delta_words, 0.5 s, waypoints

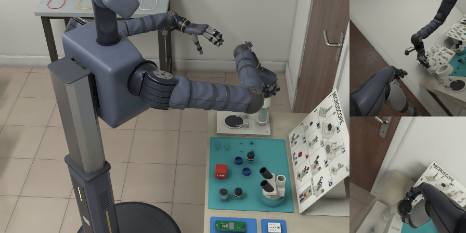R 344 1287 1593, 1 100 1, 99 -1 -16, 29, tips 13 23 124, 23 67 126, 6 68 125, -10 42 56, -22 42 51. L 123 1224 1833, 57 76 -31, -63 65 42, 96, tips 15 12 123, 21 -106 124, 4 -106 125, -13 -107 122, -28 -104 102. Base. Camera 2255, -2 66 75, 100 3 0

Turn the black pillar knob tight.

R left 1 up 1 away 1 cw 50 close 16t507520494i499491498m500491497r500500500l501499500 L away 1 B500500501
